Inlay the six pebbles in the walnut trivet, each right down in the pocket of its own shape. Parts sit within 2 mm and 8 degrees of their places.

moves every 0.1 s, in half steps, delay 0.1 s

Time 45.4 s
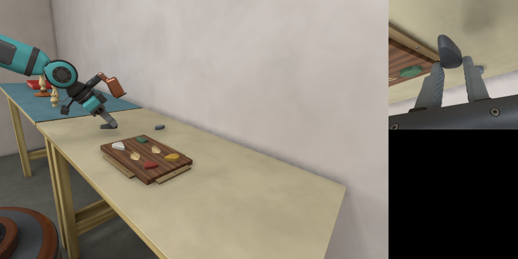C520 R433568429557576531453499588025

R546498471498546499500
R544498470499544497500
R544498470500544500500
R542498470500546500500
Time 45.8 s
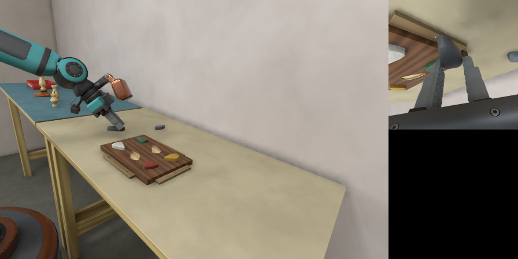C520 R441568424563576513480500598025

R542498470500546500500
R542496470498546499500
R540498469498546499500
R540496471498546499500
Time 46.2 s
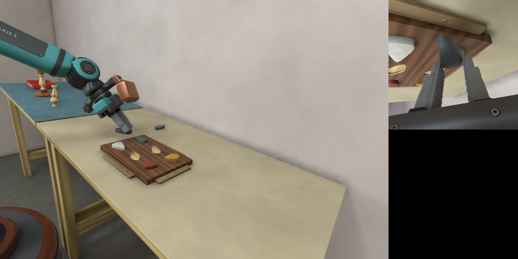C520 R449568419564577495508499600025

R540498471498544499500
R540498471500544500500
R538498470500544500500
R537496472500546500500
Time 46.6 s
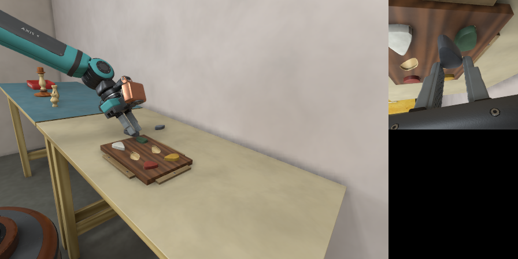C520 R457568413560576477536500593025

R537498472498546499500
R537498472498544499500
R537498472498544499500
R535498473500544500500
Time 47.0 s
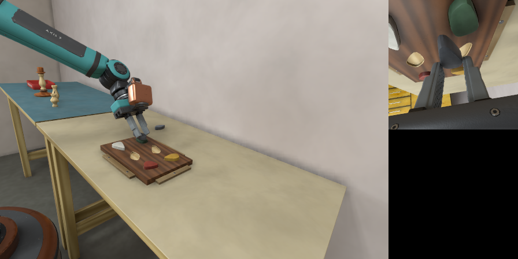C520 R464568408551576461562500579025

R536500474500546500500
R534502475500544500500
R534506475498542499500
R529512477498538499500
